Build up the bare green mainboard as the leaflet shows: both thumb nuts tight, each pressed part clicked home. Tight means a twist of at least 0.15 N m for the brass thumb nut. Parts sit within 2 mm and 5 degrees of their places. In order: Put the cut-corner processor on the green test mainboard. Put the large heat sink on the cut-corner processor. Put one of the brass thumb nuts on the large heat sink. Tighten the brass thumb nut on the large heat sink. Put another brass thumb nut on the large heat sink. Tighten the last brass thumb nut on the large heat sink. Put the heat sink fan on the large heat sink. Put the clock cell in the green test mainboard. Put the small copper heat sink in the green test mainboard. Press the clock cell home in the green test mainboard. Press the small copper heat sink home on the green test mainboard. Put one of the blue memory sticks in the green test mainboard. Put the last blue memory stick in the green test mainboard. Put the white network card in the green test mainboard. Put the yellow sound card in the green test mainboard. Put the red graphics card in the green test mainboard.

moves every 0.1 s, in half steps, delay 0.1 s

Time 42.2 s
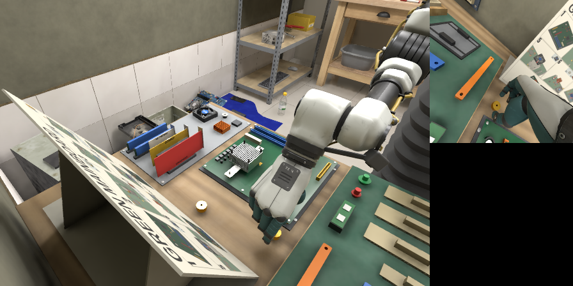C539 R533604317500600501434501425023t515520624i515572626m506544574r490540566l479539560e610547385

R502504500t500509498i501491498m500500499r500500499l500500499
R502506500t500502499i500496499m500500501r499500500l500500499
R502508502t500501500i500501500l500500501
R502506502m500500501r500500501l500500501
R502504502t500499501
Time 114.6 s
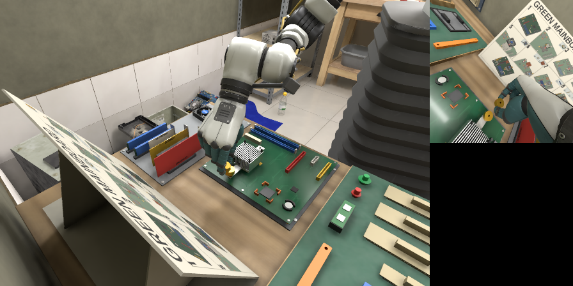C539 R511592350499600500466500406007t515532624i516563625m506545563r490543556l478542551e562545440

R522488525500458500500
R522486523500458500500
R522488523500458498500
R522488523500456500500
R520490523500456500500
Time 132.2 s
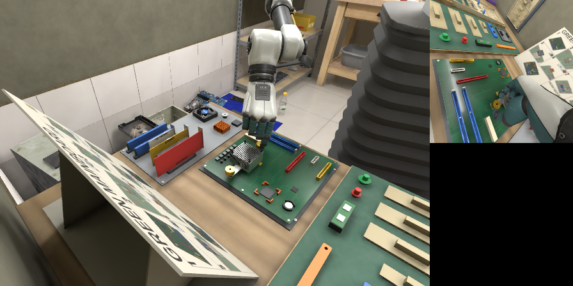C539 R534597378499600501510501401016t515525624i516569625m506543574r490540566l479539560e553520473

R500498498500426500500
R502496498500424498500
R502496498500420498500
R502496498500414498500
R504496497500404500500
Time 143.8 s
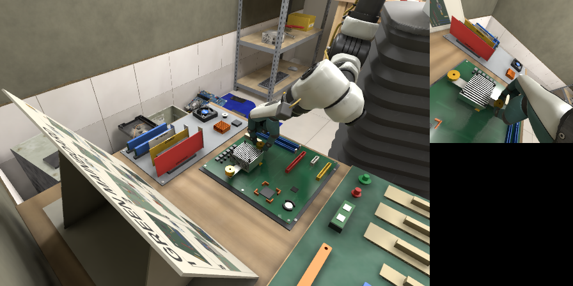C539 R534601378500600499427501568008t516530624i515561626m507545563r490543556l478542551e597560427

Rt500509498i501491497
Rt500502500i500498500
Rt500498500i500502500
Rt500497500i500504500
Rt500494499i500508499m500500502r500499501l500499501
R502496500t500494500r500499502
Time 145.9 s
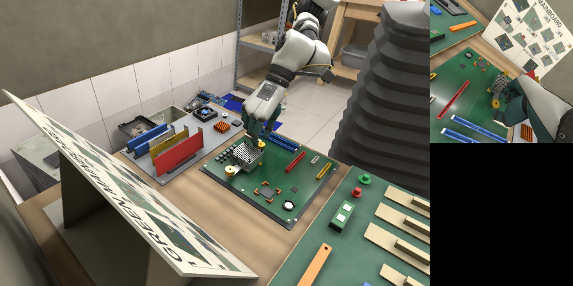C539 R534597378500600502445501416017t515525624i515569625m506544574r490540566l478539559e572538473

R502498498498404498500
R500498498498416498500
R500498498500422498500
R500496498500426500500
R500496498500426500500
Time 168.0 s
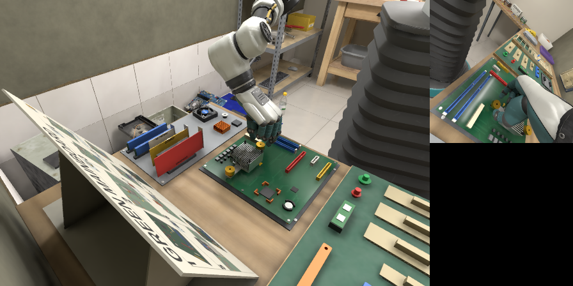C539 R534597377499600499592500461016t515525624i515569625m506543574r490540566l479539559e553534449

R502524500502460500500
R502514502
R502502502
hold
hold
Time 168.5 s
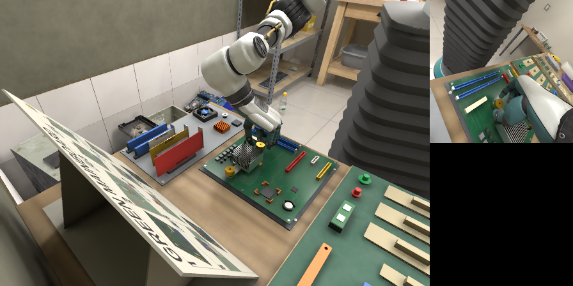C539 R534601377500600499598500478016t515525624i515569625m506543574r490540566l479539559e556539442

Rt500504500i500495500
R502498500502502500500
Ri500495500
R502498500502504500500t500503501i500494500
R502498500500506502500t500503501i500494500
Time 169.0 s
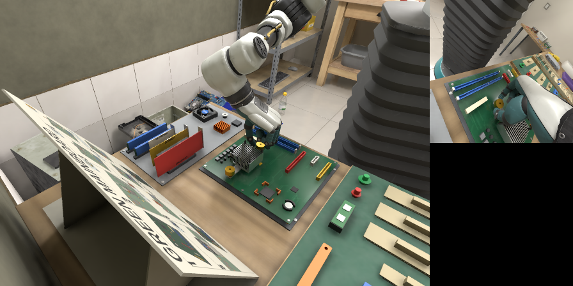C539 R534601377500600500597500477010t515529624i515564626m506543574r490540566l479539559e556539442

R502496500500512502500t500504500i500499499
R502496500500530500500t501508498i501491497r500500499
R502498500500552500500t502517494i503482493m500500497r500500497l500501498
R502498500500580500500t503524491i504474490l501500497
R500496500500598502500r500500497l501501497
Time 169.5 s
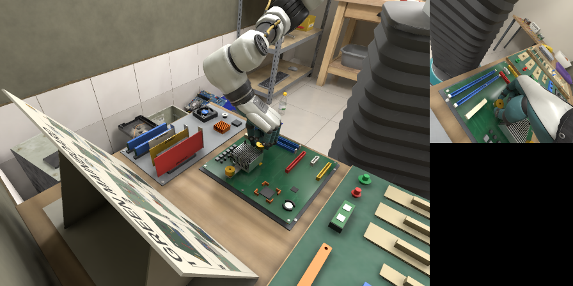C539 R534601377499600501586501448007t513531624i515562625m506544572r490540564l479539558e554535451

R500496500498604500500m500500497r500500497l501501497
R500496502498600500500t506522492m500500497
R500498500498592502500t508522492r500500497l500500498
R500498500500586502500m500500497r500501497l500500498
R500496500500582502500
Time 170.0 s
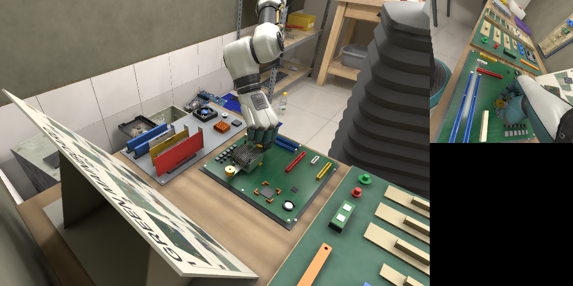C539 R534601377500600501524501403006t511532624i516562625m506544568r490540559l479540554e554524469

R500496500500582500500m500500497r500501498l500501498
R502496500498584500500
R502496500500586502500t509522492m500500497r500501498l500501498
R502496502500596502500
R500496500502608502500
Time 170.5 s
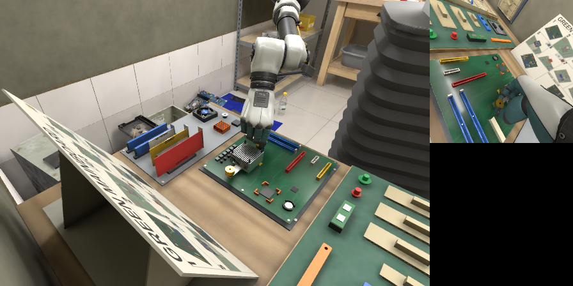C539 R534601377502600500458501409006t512532624i516562625m506544564r490542557l478541551e570536473

R500498502502616502500m500501499r499501499l500501500
R502498502502618502500
R502498502502608502500t510522492r499501499
R502498502502598502500
R502496502502586502500
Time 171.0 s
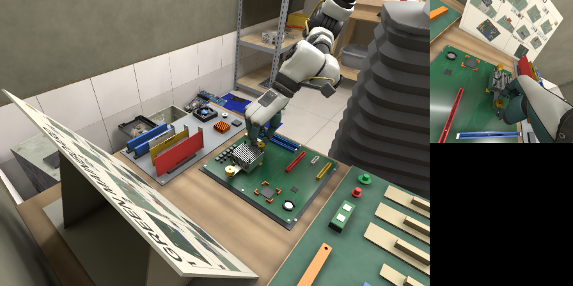C539 R534601377501600499405501468006t512532624i517562625m506545563r489542556l478542551e595555456

R504496499502580500500t511522492
R504496499502574500500
R504496499502568500500
R502496500502564500500t513523492
R504496499502558500500
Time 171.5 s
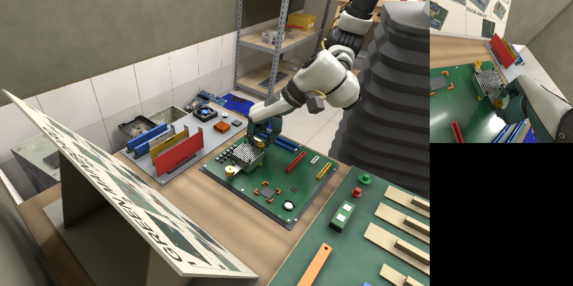C539 R534601378500600499406501533005t512532624i516561625m506545563r489543556l478542551e600560439

R501496494500552500500t512522491i503478491
R501496490500546500500
R499496490500540500500
R494494487500534500500
R492494487498522500500
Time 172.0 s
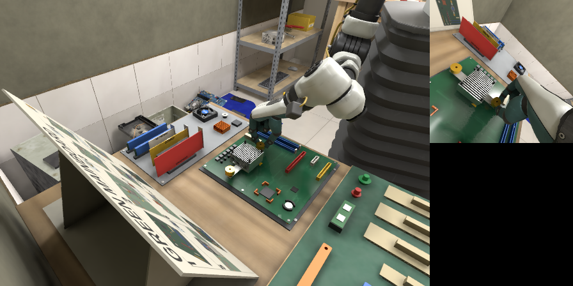C539 R535601379500600500422500563001t513535623i516558625m506545563r489543556l478542551e598560429

hold
R492494487
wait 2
Rt508511497i502489497
Rt501501500i500499500
Rt500498500i500502500
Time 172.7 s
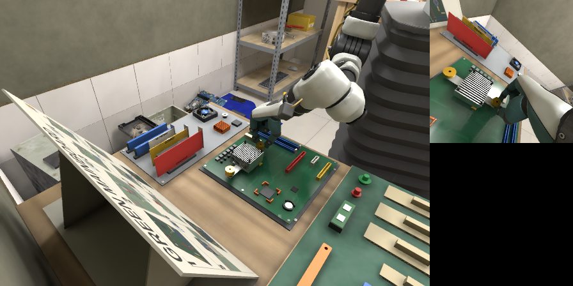C539 R535601379500600500427500568003t511535623i516560625m506545563r489543556l478542551e598560428

Rt501496500i500503500
Rt504493500i500506499m500500502r500499502l500499501
Rt506493501i500506499m500499505r500499504l501498503
Rt505493501i499506499m500499504l501498506
Rt502497501i499503500m500499507r500499506l501499503
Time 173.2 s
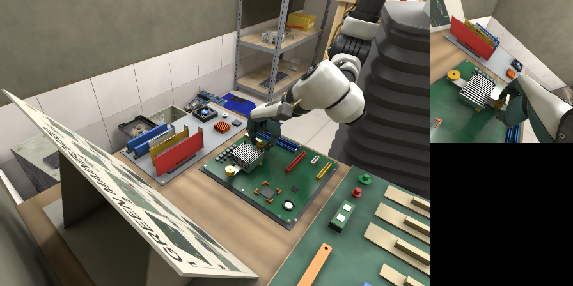C539 R534601377500600499426501568016t515525624i515568625m506544567r490541559l478540554e597560427

Ri500500501m500500504
Ri500499501m500501504r500500503l500500502
R502498500500494500500m500500502r500500502
R502498500500478500500m500500502r500500502
R502498500500456500500m500500502l500500502
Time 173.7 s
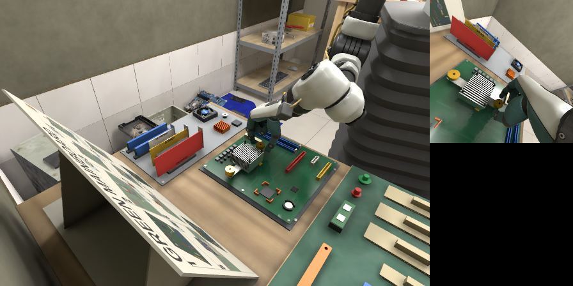C539 R534601377500600499423501564017t515524624i515569626m506543572r490541564l478540557e598560429

R502498500500430500500m500500502r500500502
R502498500500412500500m500500502l501500501
R502496500500402500500
R502496500500418500500l501499501
R502496500500450500500
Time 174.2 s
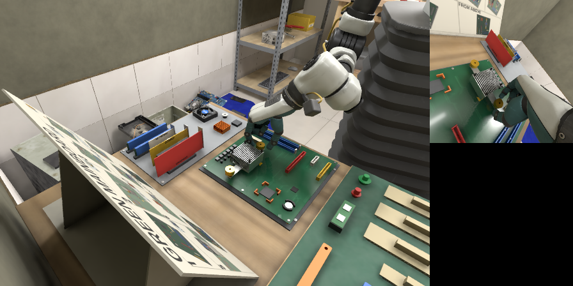C539 R534601378501600500400501510017t515524624i515569626m506543574r490541566l479540559e599559446

hold
hold
hold
hold
hold
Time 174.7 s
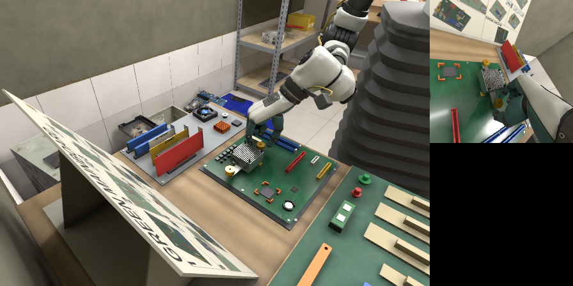C539 R534601378501600500400501496017t515524624i515569626m506543574r490541566l479539560e598558449

R500498500500500502500t500504500i500494500
hold
R502498498t500504500i501494500
R502498498500504500500t500504500i501494500
R502498498500516500500i500499499
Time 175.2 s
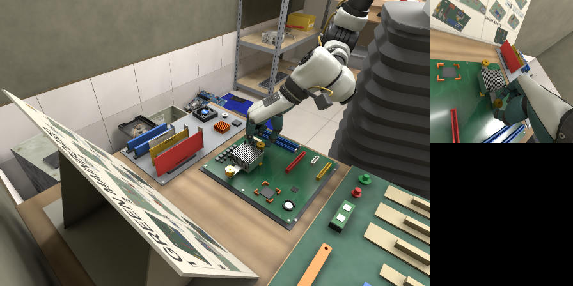C539 R534601378500600500400500497009t515529624i516564626m506543574r490541566l479539560e598558449

R502498498500528500500t500504500i500499499
R504498497500538500500t500507498i501489497m500500499r500500499l500500499
R502498498500540502500t502515495i503480494m500500497r500500497l501500497
R502498498500540502500t502512496i502483495
R502498498500540500500t504514496i503482494m500500497r500500497
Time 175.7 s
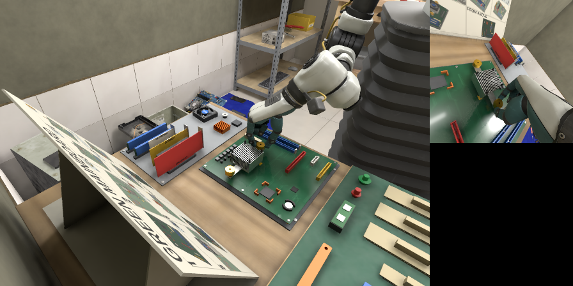C539 R534601378500600500404500527007t513530624i515562626m506543572r490540564l479539557e600560441

R502496498500540500500t505517495i503481493m500500497r500500497l501500497
R502496498500540500500t506519494i504479492m500500497
R502496498500540500500t507522492i504478491m500500497r500500497
R501498496500540500500t507523492i503477491m500500497r500500497l500500498
R501496496500540500500t508523492m500500497l500500498
